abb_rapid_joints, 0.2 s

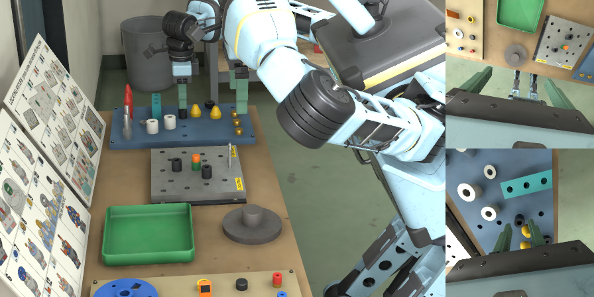R joints 118 60 -88 103 -88 93 -137, 497 -339 49, 0 0 -100, 0 -100 0, 34. L joints 143 37 -78 105 -59 110 -104, 401 163 281, 0 0 -100, 0 -100 0, 110. Torso joints 416. Base. Camera 541 1476 855, -7 -88 -46, -100 9 0
T_ROB_R: MoveAbsJ [117.5,60.4,-87.9,103.2,-88.3,93.1,-137.4], vmax, fine, tool0;
T_ROB_R: g_MoveTo 34.2;
T_ROB_L: MoveAbsJ [143.4,37.5,-77.9,105.5,-59.2,110.3,-103.8], vmax, fine, tool0;
T_ROB_L: g_MoveTo 110.0;
Set_torso [416.2];
Set_base [0.0,0.0,0.0];

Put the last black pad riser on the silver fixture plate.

T_ROB_R: MoveAbsJ [116.4,60.6,-88.2,103.4,-89.1,92.1,-137.4], vmax, fine, tool0;
Set_base [-0.1,0.1,0.0];
